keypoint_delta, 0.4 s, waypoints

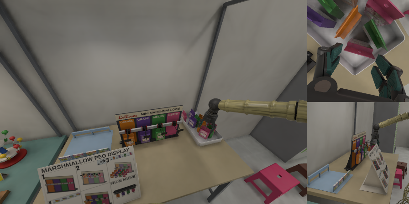R 426 632 579, 0 100 0, 71 1 -71, 79. Base. Camera 760, 0 55 84, 100 0 0

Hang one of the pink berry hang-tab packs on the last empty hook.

R500521499501501501500501500 B500500500
